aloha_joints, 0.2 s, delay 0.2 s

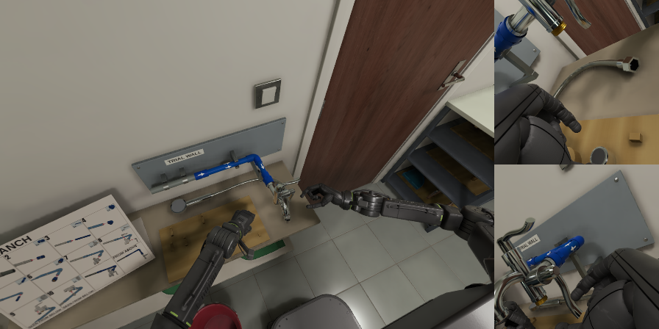R joints 33 51 -59 116 11 -4 115, 479 -27 142, 1 97 -24, 98 4 20, 16, tips 12 20 104, 13 59 105, 5 37 62, -8 34 56, -18 33 50. L joints 62 63 -79 111 75 -35 -2, 501 174 62, 10 -13 -99, -64 75 -16, 23, tips 12 -15 105, 13 -64 105, 5 -37 62, -8 -33 55, -18 -33 50. Torso joints 688. Base. Camera 229 274 826, 55 -21 -81, -38 -93 -2
[1.082, 1.104, -1.385, 1.941, 1.310, -0.608, -0.039, 0.28, 0.012, -0.015, 0.105, 0.013, -0.064, 0.105, 0.005, -0.037, 0.062, -0.008, -0.033, 0.055, -0.018, -0.033, 0.050, 0.583, 0.887, -1.038, 2.021, 0.185, -0.067, 2.015, 0.19, 0.012, 0.020, 0.104, 0.013, 0.059, 0.105, 0.005, 0.037, 0.062, -0.008, 0.034, 0.056, -0.018, 0.033, 0.050, 0.688, 0.000, 0.000, 0.000]

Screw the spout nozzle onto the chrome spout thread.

[1.073, 1.101, -1.391, 1.929, 1.309, -0.601, -0.064, 0.28, 0.012, -0.015, 0.105, 0.012, -0.064, 0.105, 0.005, -0.036, 0.062, -0.009, -0.034, 0.055, -0.018, -0.033, 0.050, 0.585, 0.887, -1.039, 2.020, 0.186, -0.065, 2.016, 0.19, 0.013, 0.021, 0.104, 0.013, 0.058, 0.105, 0.005, 0.037, 0.062, -0.008, 0.034, 0.055, -0.018, 0.033, 0.050, 0.688, 0.000, 0.000, 0.000]
